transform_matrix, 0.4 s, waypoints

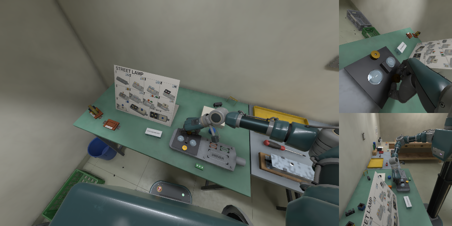R 424 -42 894, 5 2 -100, -10 99 2, 15, tips 18 27 106, 17 68 108, 7 45 69, -10 42 62, -21 41 56. Base. Camera 124 11 1510, 56 12 -82, 20 -98 0
matrix: -0.994 -0.101 0.048 0.424 -0.100 0.995 0.021 -0.042 -0.049 0.016 -0.999 0.894; gripper: 0.015; thumb: 0.018 0.027 0.106; index: 0.017 0.068 0.108; middle: 0.007 0.045 0.069; ring: -0.010 0.042 0.062; little: -0.021 0.041 0.056
base: 0.000 0.000 0.000

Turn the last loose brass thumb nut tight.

matrix: -0.994 -0.100 0.048 0.425 -0.099 0.995 0.021 -0.042 -0.050 0.016 -0.999 0.894; gripper: 0.007; thumb: 0.003 0.032 0.107; index: 0.030 0.061 0.108; middle: 0.007 0.045 0.068
base: 0.000 0.000 -0.001
